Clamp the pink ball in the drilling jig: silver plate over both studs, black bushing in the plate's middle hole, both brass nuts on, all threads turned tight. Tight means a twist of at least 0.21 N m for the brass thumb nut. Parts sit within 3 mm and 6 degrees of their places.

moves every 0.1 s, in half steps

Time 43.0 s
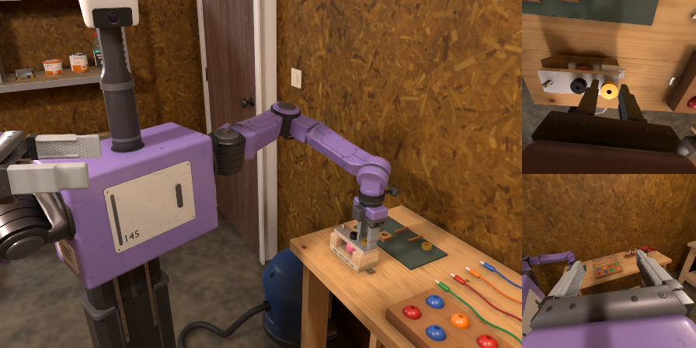C525 R454551364597507523523496403094e339604358 L575674497500600500536500407037e519599557

L500498500500346500500
L500498500500346500500
L498500499500346500500
L498500499500346500500
L497500501500346500500e497510501
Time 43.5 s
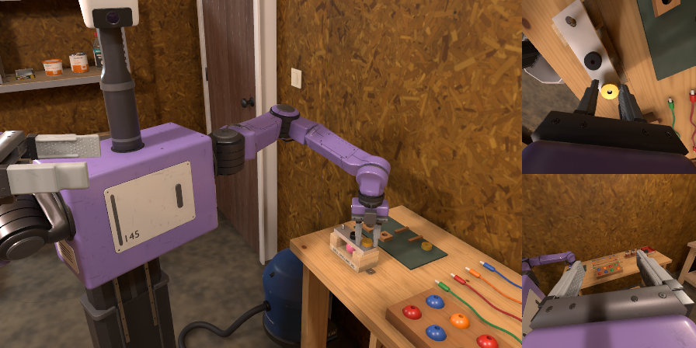C525 R454551364597507523523496403094e339604358 L575674497500600500600500493037e518602557

L500500500500346500500
L500500500500354500500
L500500500500392500500
L500500500500436500500
hold
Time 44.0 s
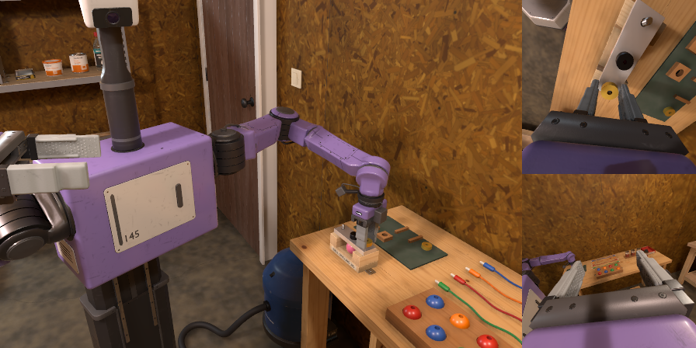C525 R454551364597507523523496403094e339604358 L575674497500600500574500567037e518604557

hold
hold
hold
L500500500500512500463
L500500500500528500500
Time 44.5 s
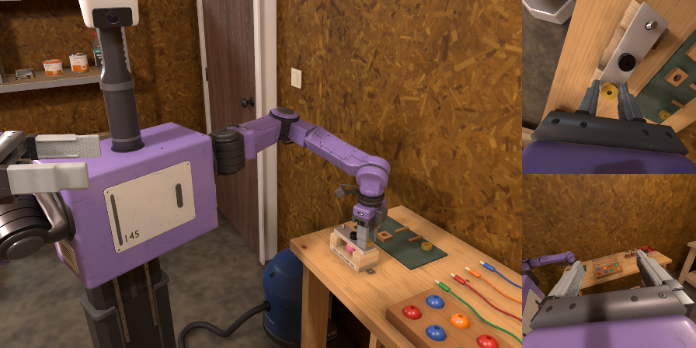C525 R454551364597507523523496403094e339604358 L575674497501600500569499572027e518604557

L498500499499566502500e502490501
L498500499500604500500
L498500499500632500500
L498500499500646500500
L498500499499652502500
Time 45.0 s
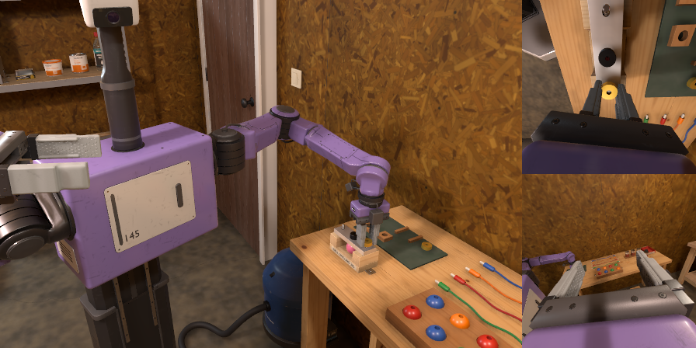C525 R454551364597507523523496403094e339604358 L575674497501600500599499517027e518602557

Re498500499 L499500497500654500500e505486497
L499500497502654501500
L499500497502654501500
L497500497502654501500
L497500497500656500500
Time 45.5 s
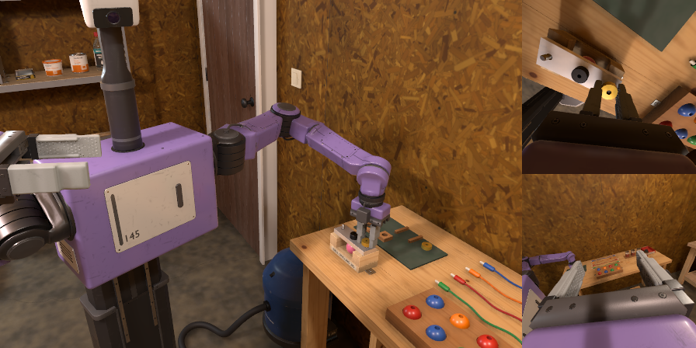C525 R454551364597507523523496403094e339604358 L575674497500600500566500424027e519600557

L497500497500656500500
L496500499500656500500e501488498
L496500499502654501500
L496500499502654501500
L496500499502654501500
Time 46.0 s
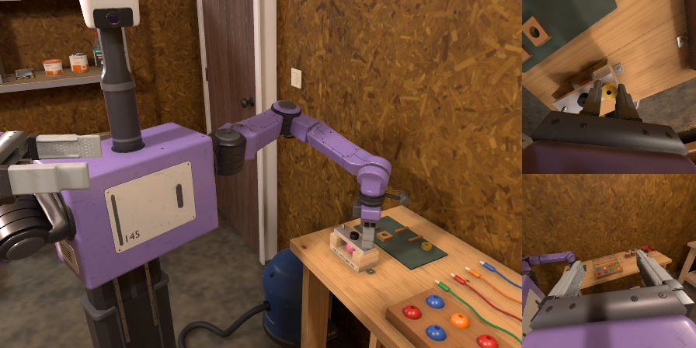C525 R455551364597507523523496403094e339604358 L575674497500600500469500405027e519598556

L496500499502654501500
L496500499500654500500e503490497
L496500499500654500500
L496500499500654500500
L496500501500654500500
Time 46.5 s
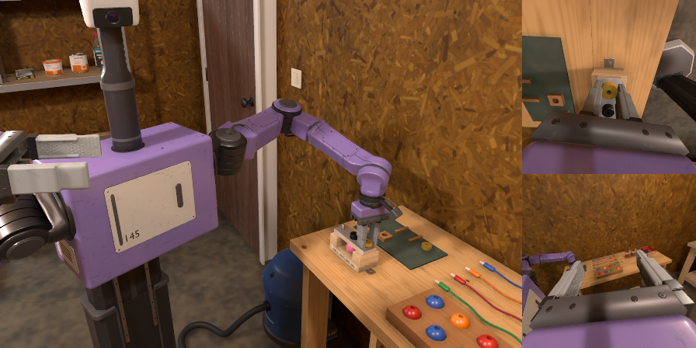C525 R454551364597507523523496403094e339604358 L575674497500600500403500477027e520597556

L496500501500656500500e501488498
L496500501500656500500
L496500501500654500500
L496500501500654500500
L497500501500654500500
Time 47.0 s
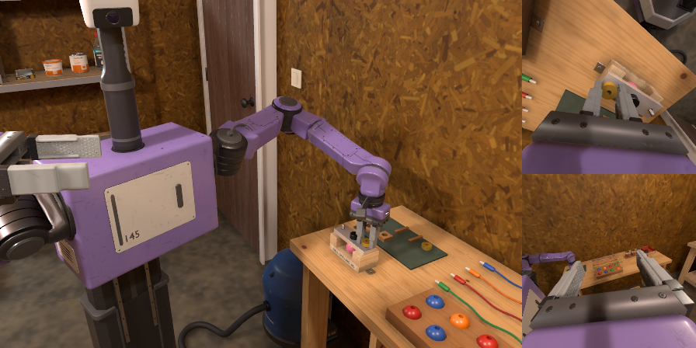C525 R454551364597507523523496403094e339604358 L575674497500600500430500572027e520595556

L497500501500646500500e501488498
L497500501500608500500
L498500499500564500500
hold
hold
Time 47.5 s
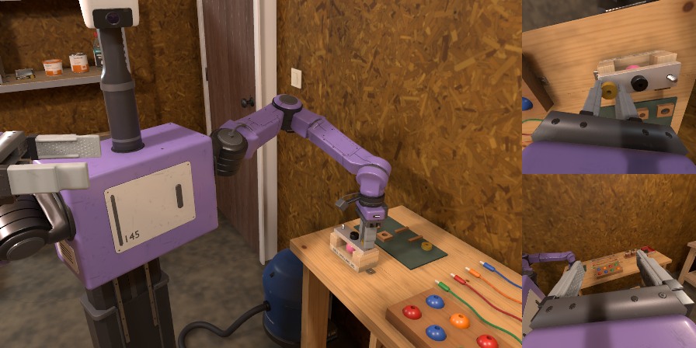C525 R454551364597507523523496403094e339604358 L575674497500600500490500599027e520594555

hold
hold
L498500499500490500510
L498500499500472500500
L498500499500434500500
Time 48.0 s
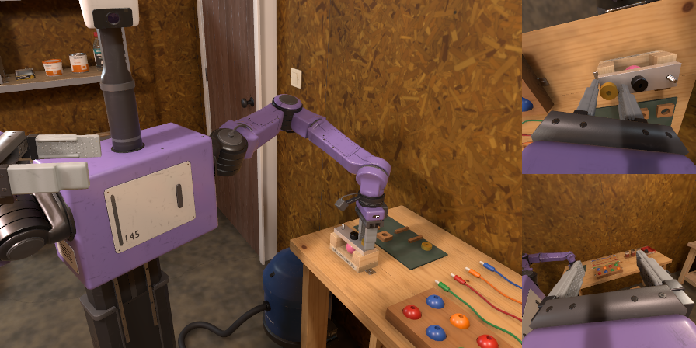C525 R454551364597507523523496403094e339604358 L575674497500600500487500599037e520594555

L500500500500396500500
L500500500500370500500
L500500500500356500500
L501500498500352500500e503504499
L501500498500348500500
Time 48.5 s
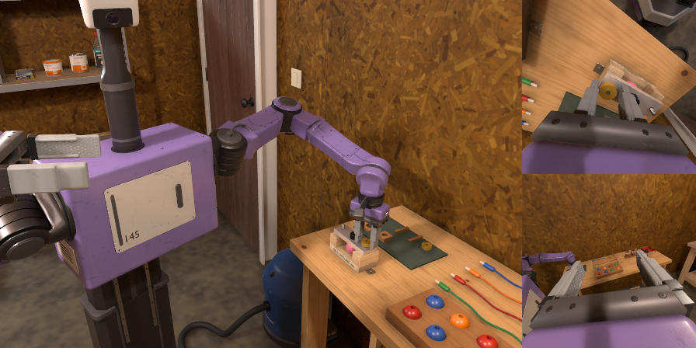C525 R454551364597507523523496403094e339604358 L575674497500600500420500560037e520596556

L501500498500348500500
L502500501500348500500
L500500500500348500500
L502500501500348500500
L500500500500348500500e497504501
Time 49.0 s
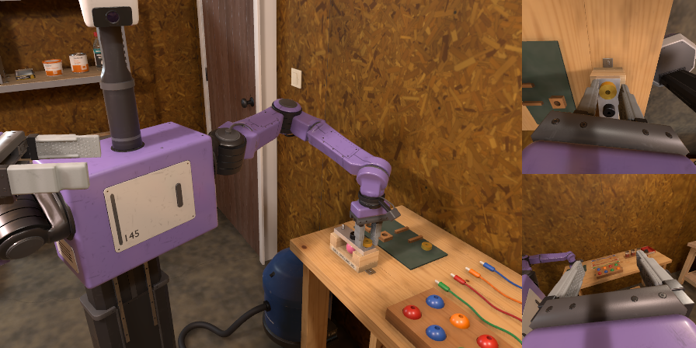C525 R454551364597507523523496403094e339604359 L575674497500600500407500464037e520597556

L500500500500348500500
L499500502500348500500
L502500501500348500500
L501500503500348500500
L499500502500348500500
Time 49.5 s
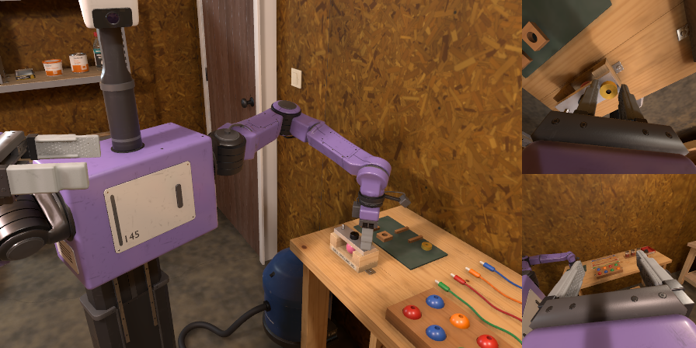C525 R454551364597507523523496403094e339604358 L575674497500600500472500404037e519599556

L499500502500348500500e497504501
L500500500500348500500
L500500500500348500500
L500500500500348500500
L498500499500348500500
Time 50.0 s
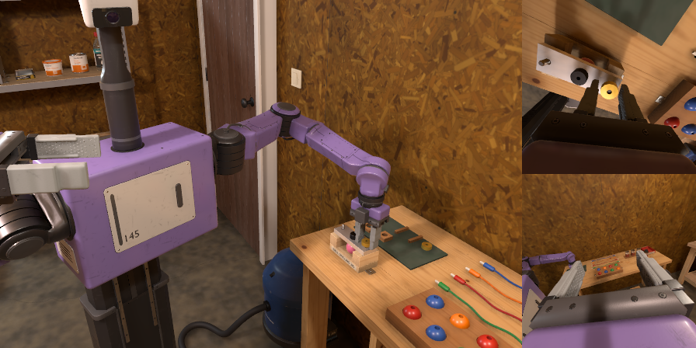C525 R454551364597507523523496403094e339604358 L575674497500600500566500425037e519600557

L498500499500348500500
L499500502500348500500e499508502
L499500502500348500500
L497500501499348502500
L498500499500356500500
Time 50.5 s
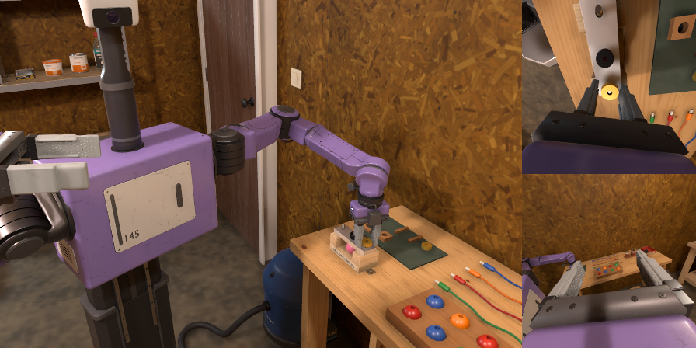C525 R454551364597507523523496403094e339604358 L575674497500600500596500527037e518602557

L500500500500392500500
hold
hold
L500500500
hold
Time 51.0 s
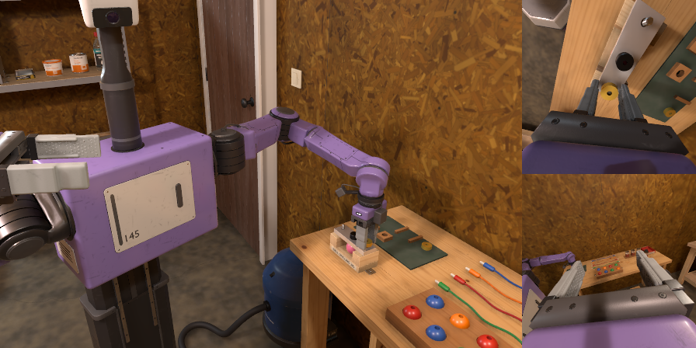C525 R454551364597507523523496403094e339604358 L575674497500600500574500568037e518604557

hold
L500500500500510500463
L500500500500528500500
L499500497500566500500e502490501
L499500497500604500500
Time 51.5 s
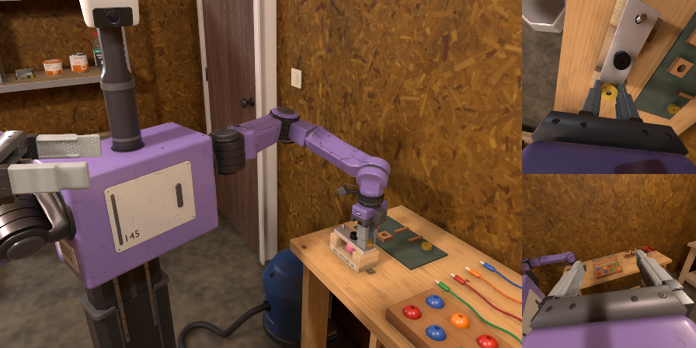C525 R454551364597507523523496403094e339604358 L575674497500600500581500558028e518603557

L499500497500630500500
L499500497500644500500
L498500499500650500500
Re498500499 L498500499500652500500e503486497
L498500499502652501500
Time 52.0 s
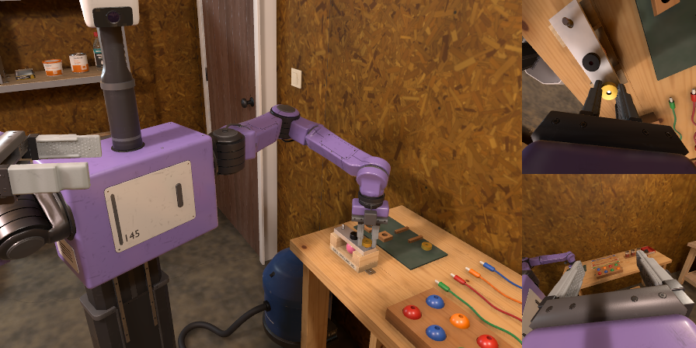C525 R454551364597507523523496403094e339604359 L575674497500600500596500471027e518601557

L498500499502654501500
L496500499500654500500
L497500497500654500500
L497500497500654500500
L497500497500652500500e503488497
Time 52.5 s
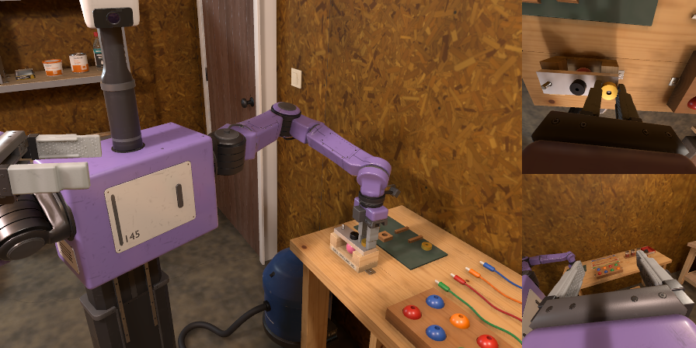C525 R455551364597507523523496403094e339604359 L575674497500600500526500403027e519600557

L496500499500652500500
L496500499500654500500
L496500499500654500500
L496500499500654500500
L496500499501652498500e501488498
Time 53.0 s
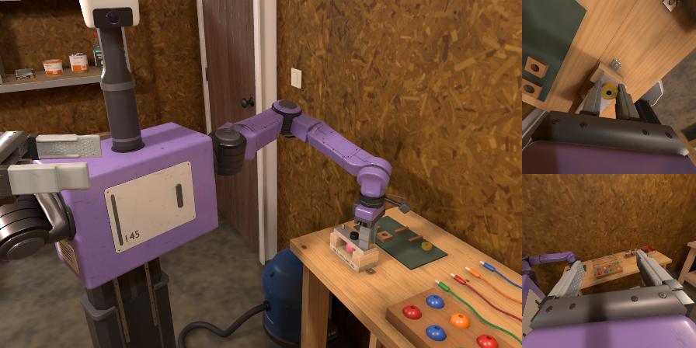C525 R454551364597507523523496403094e339604359 L575675497500600500432499427027e519598556

L496500499501652498500
L496500499501654498500
L496500499500654500500
L496500499500654500500
L496500501500654500500e501486498
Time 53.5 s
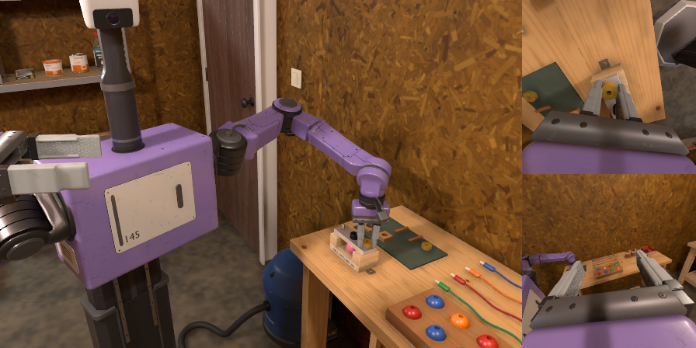C525 R454551364597507523523496403094e339604358 L575675497500600500400500510027e520596556

L496500501500652500500
L496500501500652500500
L496500501500652500500
L496500501500646500500
L496500501500608500500
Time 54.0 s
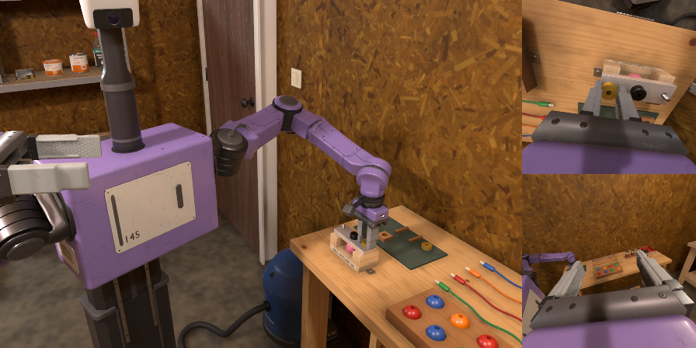C525 R454551364597507523523496403094e339604358 L575675497500600500464500593027e520595555

L496500499500564500500
hold
hold
hold
hold
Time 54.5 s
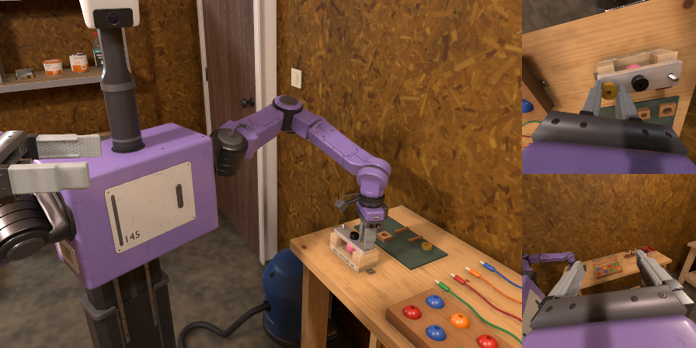C525 R454551364597507523523496403094e339604358 L575675497500600500491500600027e520595555

L496500499500490500510
L496500499500472500500
L500500500501436498500
L500500500500400500500e500500500
L502500501500372500500
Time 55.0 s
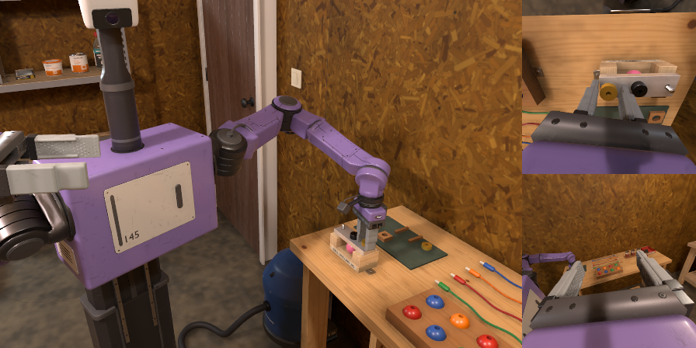C525 R454551364597507523523496403094e339604358 L574675497500600500466500594037e520595556

L500500500500360500500
L501500498500354500500
L501500498500354500500
L501500498500352500500e500502500
L502500501500352500500
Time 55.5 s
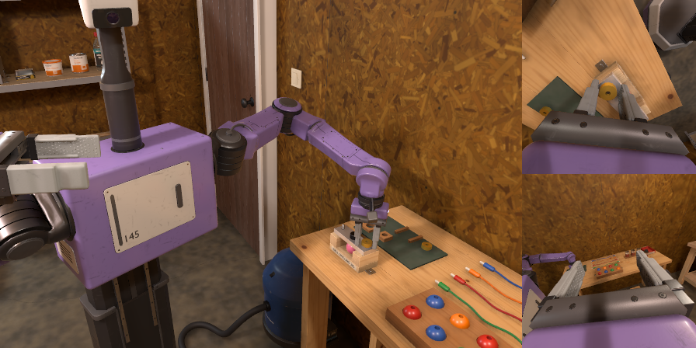C525 R454551364597507523523496403094e339604359 L575675497500600500404500527037e520596556

L500500500500352500500
L502498501500352500500
L500500500500352500500
L500500500500352500500
L500500500500352500500
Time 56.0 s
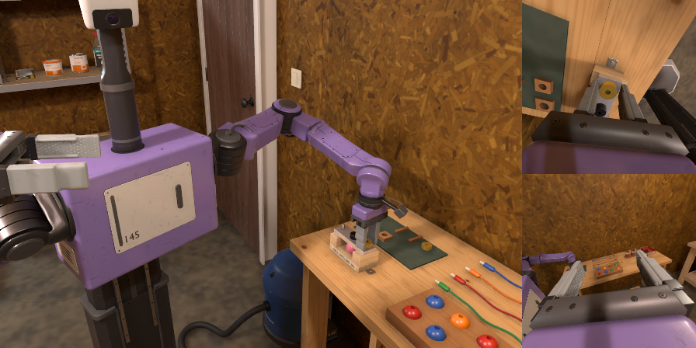C525 R454551364597507523523496403094e339604358 L575675497499600500425499434037e520598556

L502500501500352500500e497504503
L499500502500352500500
L499500502500352500500
L499500502500352500500
L500500500500352500500
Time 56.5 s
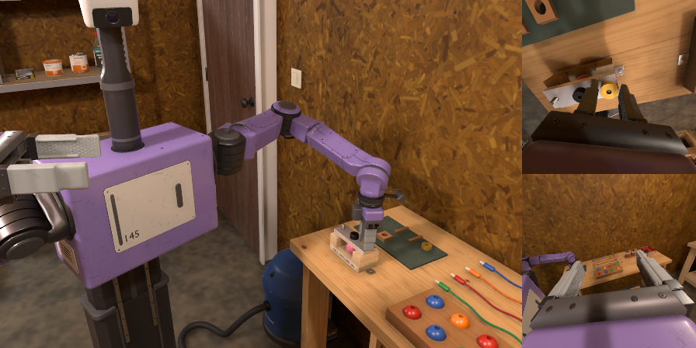C525 R454551364597507523523496403094e339604359 L575675497500600500514500401037e519599556

L500500500500352500500
L500500500500352500500e498506499
L500500500500352500500
L499500502500352500500
L499500502500352500500
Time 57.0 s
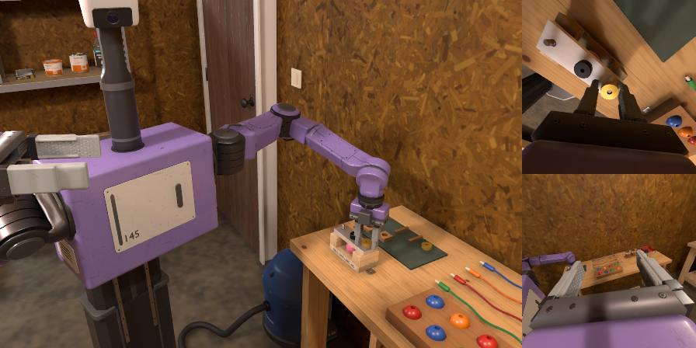C525 R454551364597507523523496403094e339604359 L575675497500600500590500457037e519601557

L497500501500352500500
L498500499500352500500e499506502
L498500499499358502500
L500500500500396500500
L500500500500438500500
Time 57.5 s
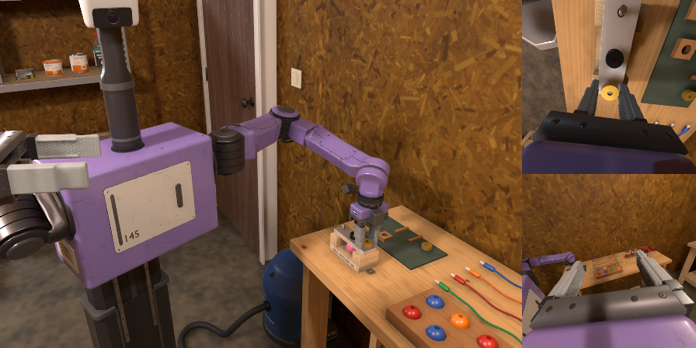C525 R454551364597507523523496403094e339604359 L575675497500600500591500541037e518603557

L500500500
hold
hold
hold
L500500500500512500463
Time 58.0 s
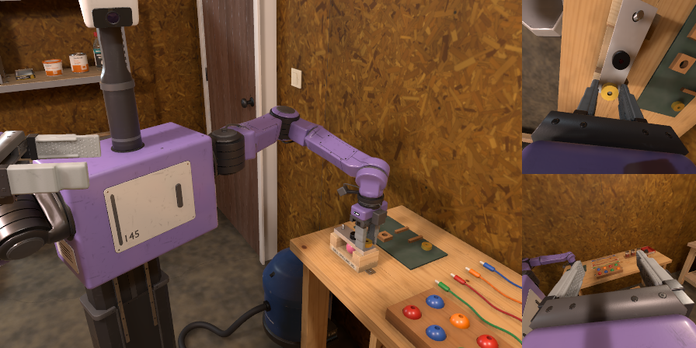C525 R454551364597507523523496403094e339604359 L575675497500600500582500557037e518603557

L500500500500528500500
L500500500500564500500
L498500499500600500500
L498500499500626500500
Re498500499 L498500499500640500500e505486497
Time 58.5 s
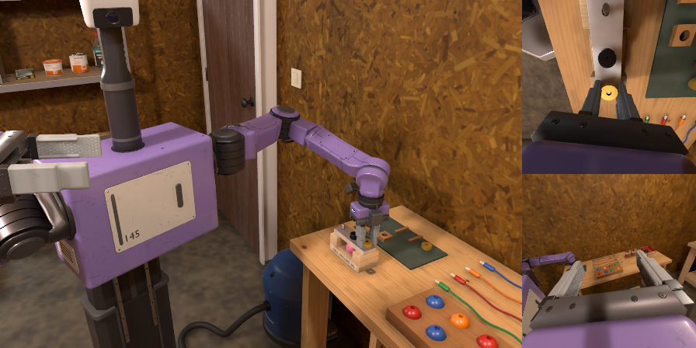C525 R454551364597507523523496403094e339604359 L575675497501600500598499517029e518602557

L499500497502646501500
L499500497502650501500
L497500497502650501500
L497500497500650500500
L497500497499650502500
